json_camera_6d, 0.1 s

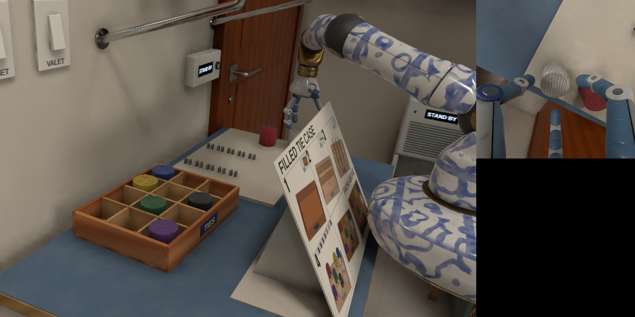R 190 -111 1396, -11 92 38, -93 -22 28, 68, tips 0 -42 147, 36 21 147, -37 21 146. Base. Camera 1337, 10 -92 -39
{"arm": {"position": [0.190, -0.111, 1.396], "rotation": [-0.339, 0.322, -0.884, -0.935, -0.221, 0.278], "gripper": 0.068, "thumb": [0.000, -0.042, 0.147], "index": [0.036, 0.021, 0.147], "middle": [-0.037, 0.021, 0.146]}, "base": [0.000, 0.000, 0.000]}

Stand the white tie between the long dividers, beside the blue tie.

{"arm": {"position": [0.190, -0.108, 1.397], "rotation": [-0.339, 0.323, -0.883, -0.935, -0.217, 0.280], "gripper": 0.069, "thumb": [0.000, -0.043, 0.147], "index": [0.036, 0.022, 0.147], "middle": [-0.037, 0.021, 0.146]}, "base": [0.000, 0.000, 0.000]}
